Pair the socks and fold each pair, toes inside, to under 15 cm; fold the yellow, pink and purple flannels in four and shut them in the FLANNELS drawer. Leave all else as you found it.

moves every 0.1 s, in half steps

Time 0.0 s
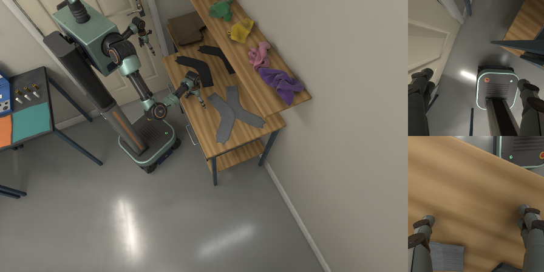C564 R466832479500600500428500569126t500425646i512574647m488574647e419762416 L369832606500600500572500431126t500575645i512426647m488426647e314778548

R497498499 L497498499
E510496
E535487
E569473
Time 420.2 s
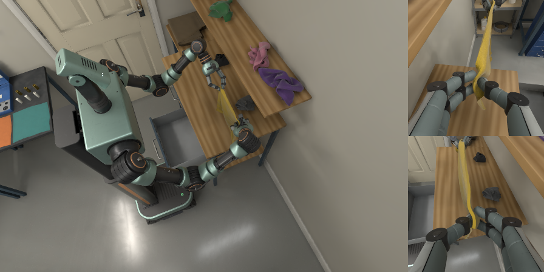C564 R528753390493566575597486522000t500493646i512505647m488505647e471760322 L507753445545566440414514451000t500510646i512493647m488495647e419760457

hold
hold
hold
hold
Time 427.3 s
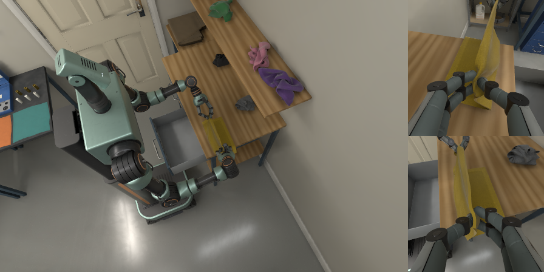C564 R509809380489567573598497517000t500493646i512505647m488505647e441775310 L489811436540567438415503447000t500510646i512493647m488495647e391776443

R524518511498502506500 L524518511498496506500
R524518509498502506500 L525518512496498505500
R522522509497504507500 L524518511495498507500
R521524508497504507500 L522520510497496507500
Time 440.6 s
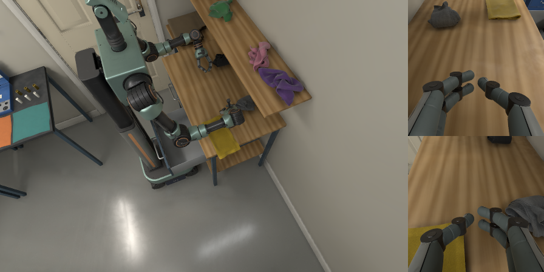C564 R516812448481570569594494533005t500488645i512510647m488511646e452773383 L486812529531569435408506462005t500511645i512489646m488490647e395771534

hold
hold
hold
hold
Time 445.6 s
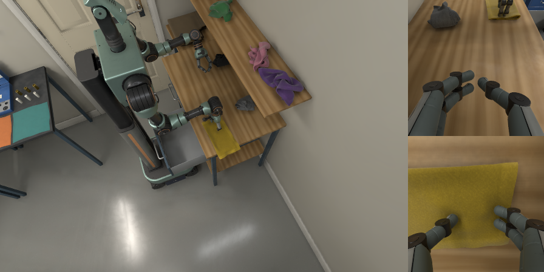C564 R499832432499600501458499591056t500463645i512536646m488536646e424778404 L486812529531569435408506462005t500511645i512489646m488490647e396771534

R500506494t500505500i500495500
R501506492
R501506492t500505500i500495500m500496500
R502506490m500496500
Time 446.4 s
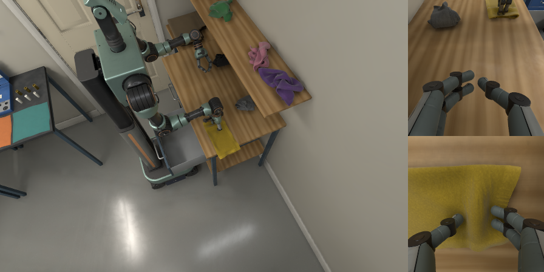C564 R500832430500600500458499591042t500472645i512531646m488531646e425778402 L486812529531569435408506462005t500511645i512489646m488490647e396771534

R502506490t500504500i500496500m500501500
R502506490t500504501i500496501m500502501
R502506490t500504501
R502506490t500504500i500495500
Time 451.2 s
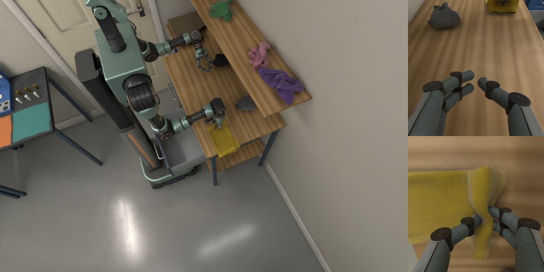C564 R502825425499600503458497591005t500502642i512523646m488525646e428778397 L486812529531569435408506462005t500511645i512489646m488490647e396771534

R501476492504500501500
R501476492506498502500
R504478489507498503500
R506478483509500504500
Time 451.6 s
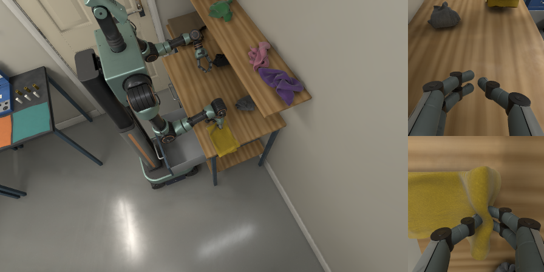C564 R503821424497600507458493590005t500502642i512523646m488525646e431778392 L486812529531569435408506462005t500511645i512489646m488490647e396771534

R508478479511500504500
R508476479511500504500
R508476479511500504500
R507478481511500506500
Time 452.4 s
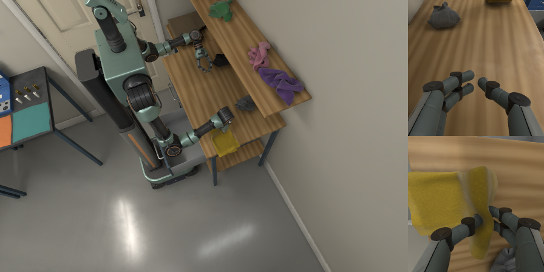C564 R507814415490597522459476588005t500503642i512524646m488525646e441774371 L486812529531569435408506462005t500511645i512489646m488490647e396771534

R508492473512500507500
R509492476511500506500
R506494485507500503500t500515491
Rm500486496
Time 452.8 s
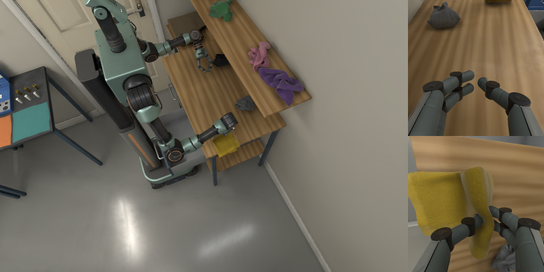C564 R508813411487595529460469586005t500503642i512524647m488526646e444770363 L486812528531569435408506462005t500511645i512489646m488490647e396771534

hold
hold
hold
hold
R502504490506500502500
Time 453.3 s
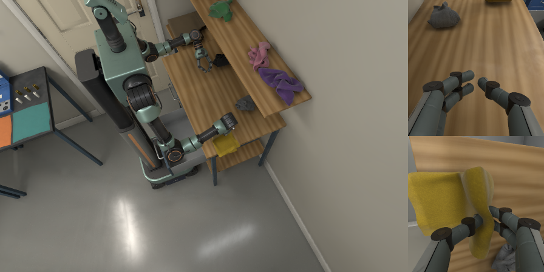C564 R508813411487595528460469586005t500503642i512524647m488526646e444770362 L486812529531569435408506462005t500511645i512489646m488490647e396771534

R506508483511500506500
R508510478514500508500
R508508478515500506500
R506508479515500506500
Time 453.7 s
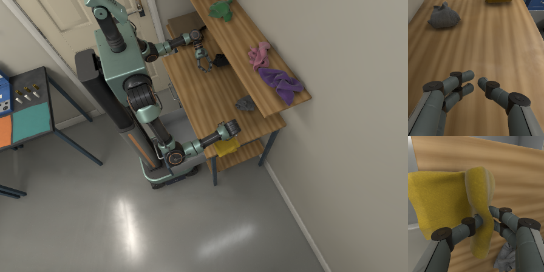C564 R510815408483591537462459583005t500503642i512524647m488526646e446766356 L486812529531569435408506462005t500511645i512489646m488490647e396771534

R508508479515500506500
R507512481513500505500
R506514485513500505500
R502514488513500505500
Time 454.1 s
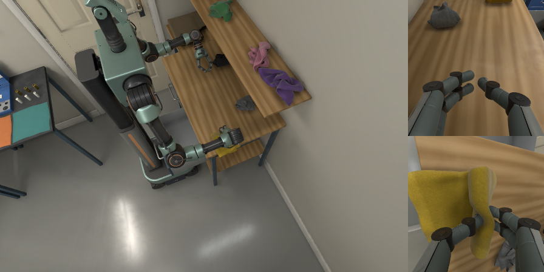C564 R512818404479586546464450578004t500504642i512524647m488526646e448764353 L486812529531569435408506462005t500511645i512489646m488490647e396771534

R504512489511500504500
R504512489511500504500
R505514487511500504500
R502514490507500503500
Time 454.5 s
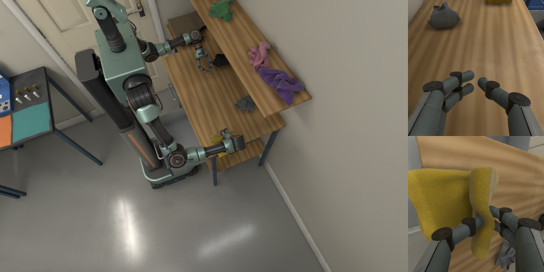C564 R513821402476581553466442574004t500504642i512524647m488526646e450763353 L486812529531569435408506462005t500511645i512489646m488490647e396771534

R500514494505500504500
R500514496503500503500
R500512496504500501500
R499508497
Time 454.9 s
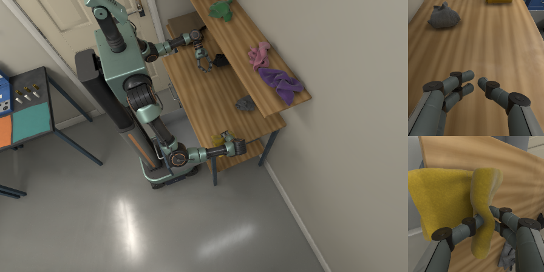C564 R513824401474579556467439572004t500504642i512524647m488526646e451763354 L486812529531569435408506462005t500511645i512489646m488490647e396771534

hold
hold
hold
hold
R500498496
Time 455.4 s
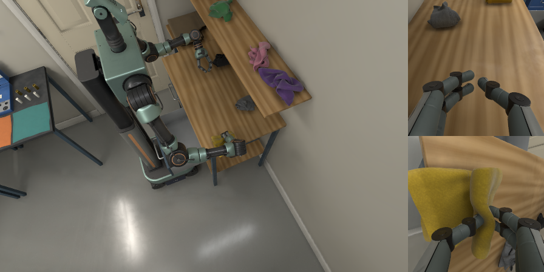C564 R513824400474579556467439572004t500504642i512524647m488526646e451763354 L486812529531569435408506462005t500511645i512489646m488490647e395771534

R502498490
R503498486
R502498488
hold
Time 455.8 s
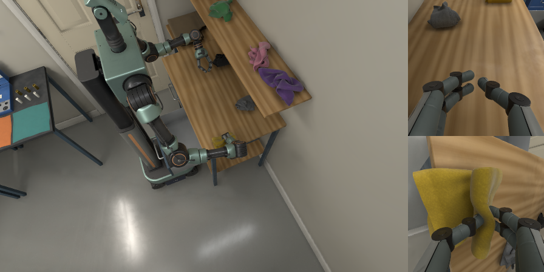C564 R514824398474579556467439572004t500504642i512524647m488526646e452763354 L486812528531569435408506462005t500511645i512489646m488490647e396771534

hold
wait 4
R496496500
hold
R498498499
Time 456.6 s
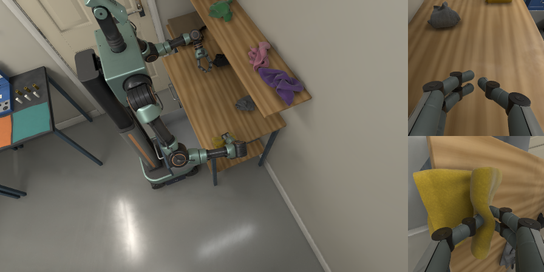C564 R514824398474579556467439572004t500504642i512524647m488526646e452763353 L486812529531569435408506462005t500511645i512489646m488490647e396771534

hold
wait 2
R498496499
Rt500501498i500489496m500491497
R498494499t500479503i500502499m500502499
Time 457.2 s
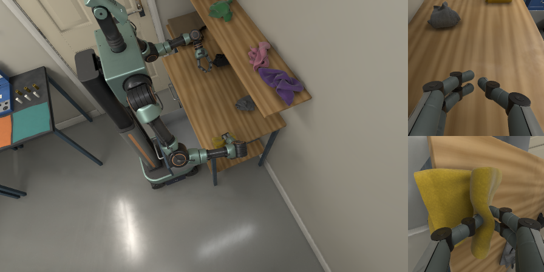C564 R514824398474579556467439572006t500501642i512524647m488526646e452762353 L486812529531569435408506462005t500511645i512489646m488490647e396771534

Rt500461504i500512500m500510500
R498494499t500464503i500515501m500513501
Rt500475500m500510501
R499496497t500490500i500505500
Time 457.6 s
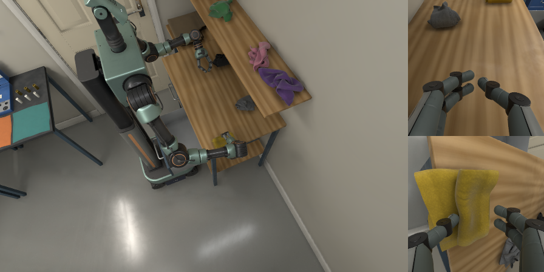C564 R514823398474579556467438572057t500463645i512537647m488537647e452762353 L486812529531569435408506462005t500511645i512489646m488490647e396771534

R498496499t500497500m500501500
R498494499
R498494499
hold
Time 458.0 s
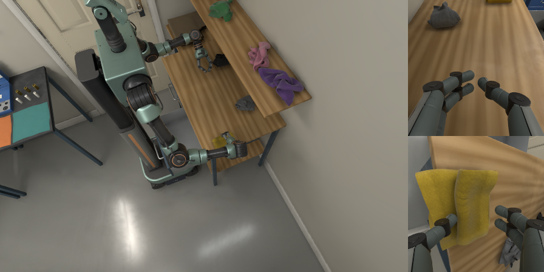C564 R514823397474579556467438572059t500461646i512538647m488537647e452762353 L486812529531569435408506462005t500511645i512489646m488490647e396771534

R498496499
R498494499
R499494497
R500490494
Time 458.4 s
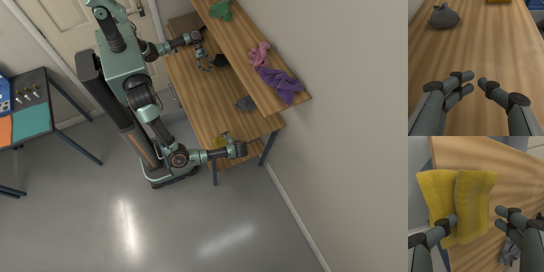C564 R514822397474579556467438572059t500461646i512538647m488537647e452762352 L486812529531569435408506462005t500511645i512489646m488490647e396771534

R502484488
R503480486
R503482486
R505482487
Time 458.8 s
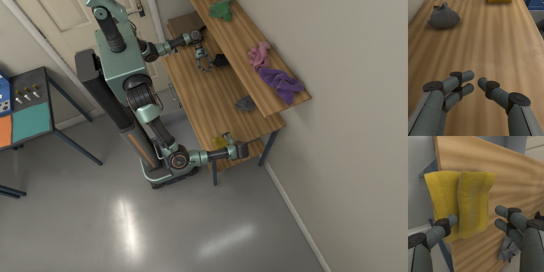C564 R515819394474579556467438572059t500461646i512538647m488537647e453760350 L486812528531569435408506462005t500511645i512489646m488490647e396771534

R506480485
R505480481502502501500
R507480475502504501500
R509480469502504501500
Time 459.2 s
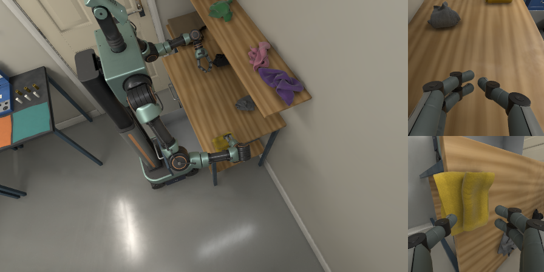C564 R517815390475578557469438572059t500461646i512538647m488537647e454757347 L486812529531569435408506462005t500511645i512489646m488490647e396771534

R509480469502504501500
R508480469502504501500
R508478469502506501500
R509478469502506501500
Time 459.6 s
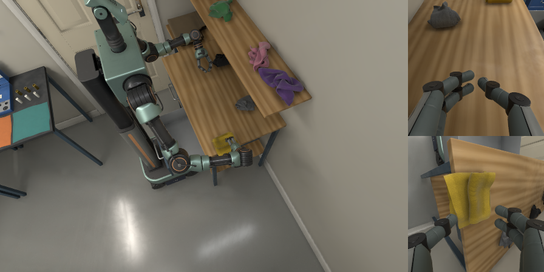C564 R520811383476577559472437572059t500461646i512538647m488537647e455753343 L486812528531569435408506462005t500511645i512489646m488490647e396771534

R509482471502504501500
R504488482
hold
R497496501
hold
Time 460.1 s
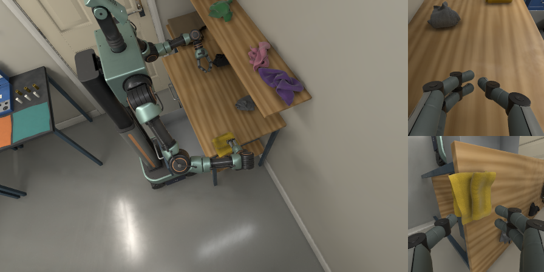C564 R521809380477577560473436572059t500461646i512538647m488537647e456751341 L486812528531569435408506462005t500511645i512489646m488490647e396771534

hold
hold
R488500519491498495500t500509500i500491500m500492500
R481502538480496490500t500512500i500488500m500488500
R478502547475496488500t500512500i500488500m500488500
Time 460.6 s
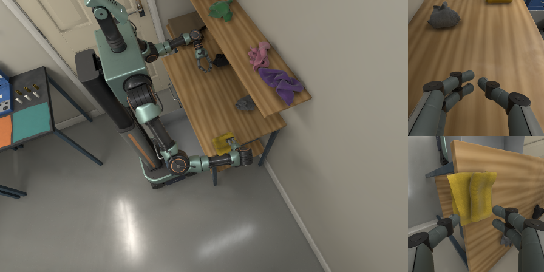C564 R519810384478581554470442575046t500468646i512531647m488532647e453752340 L486812528531569435408506462005t500511645i512489646m488490647e396771534

R480500548473496486500t500513500i500487500m500488500
R480502548473496486500t500513500i500487500m500488500
R478504547475496488500t500513500i500487500m500488500
R479508544476498489500t500503499i500497499m500497499
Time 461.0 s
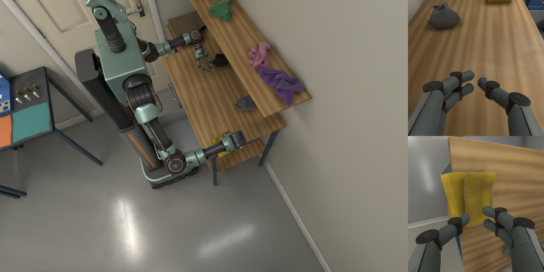C564 R515811393486592537462461584016t500484646i512516647m488517647e449757344 L486812528531569435408506462005t500511645i512489646m488490647e396771534

R481512540478498490500t500510496i500492497m500492497
R481516540476498491500t500501500i500498500m500497500
R483516539476498491500t500508497i500493498m500494498
R483518540476498491500t500513494i500489496m500490496
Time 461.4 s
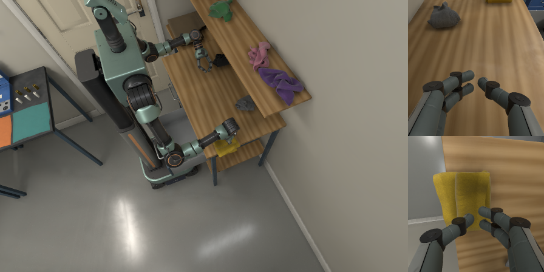C564 R512814401492598520459478589005t500489644i512511646m488512646e445767357 L486812528531569435408506462005t500511645i512489646m488490647e396771534

R482518536478498492500t500499500i500500501m500500501
R487518523485500494500t500502500i500497500m500497500
R495518509t500493504i500504502m500503503
R498520499t500500501i500499500m500500501
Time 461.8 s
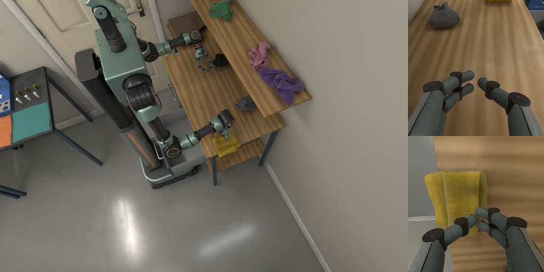C564 R510818406496599509458490590000t500493643i512507645m488508645e440773369 L486812529531569435408506462005t500511645i512489646m488490647e396771534

R499522497t500495502i500504501m500502501
R498522499i500503501
R497520501
R497520501t500499501
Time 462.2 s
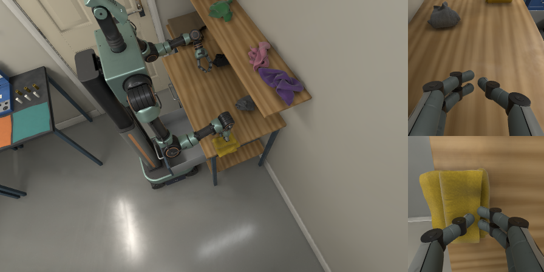C564 R510823406496599510458490590004t500489645i512510646m488510646e439774370 L486812529531569435408506462005t500511645i512489646m488490647e396771534

R498518499
R501510492
R504504484502500501500
R505500481
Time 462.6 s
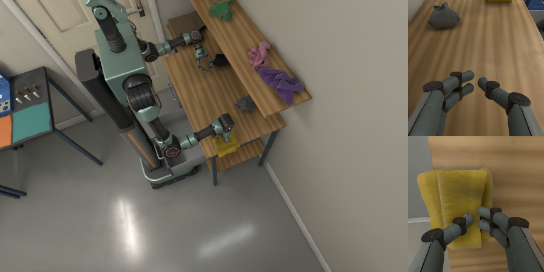C564 R510826405496599510458489590005t500489645i512511646m488510646e439774369 L486812529531569435408506462005t500511645i512489646m488490647e396771534

R508498479503500499500
R508498479503500499500
R505498481502500501500
R505498481502500501500
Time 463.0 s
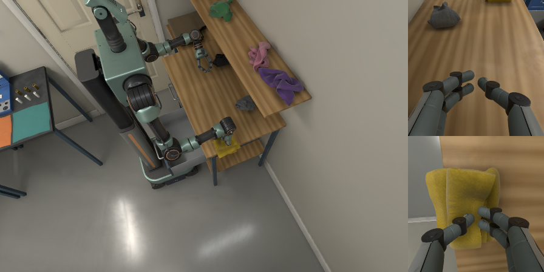C564 R512826401496599511458488590005t500489645i512511646m488510646e441772365 L486812529531569435408506462005t500511645i512489646m488490647e396771534

R507500481502500501500
R508500479502500501500
R507498481502500501500
R507498481504500501500
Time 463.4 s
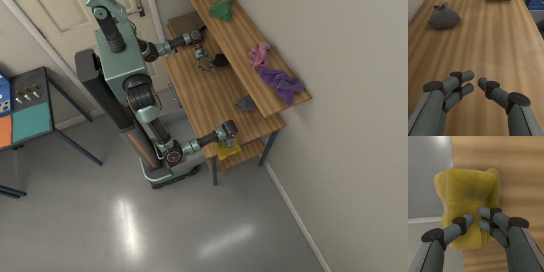C564 R514826397495599513458486590005t500489645i512511646m488510646e443770361 L486812529531569435408506462005t500511645i512489646m488490647e396771534

R505498481504500501500
R506498479504500501500
R506500479504500501500t500499500
R508500479504500501500
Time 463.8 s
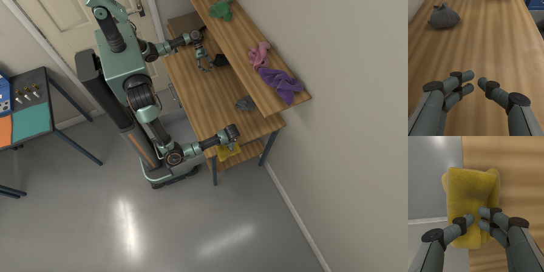C564 R516826393493599516459483589005t500489645i512511646m488510646e444767357 L486812529531569435408506462005t500511645i512489646m488490647e396771534

R507498481506500500500
R505498481
R506498479506500502500
R507498477507502505500
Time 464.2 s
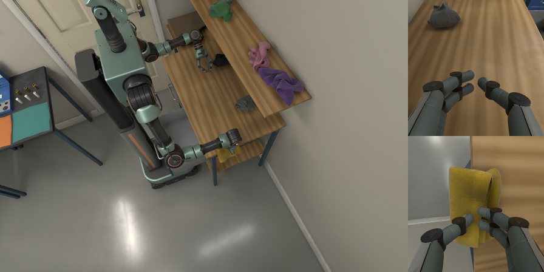C564 R517826389492598520459479589005t500488645i512511646m488510646e446765353 L486812529531569435408506462005t500511645i512489646m488490647e396771534

R507494475509502504500
R508492473511502504500
R508490473511502504500
R510490474511504504500
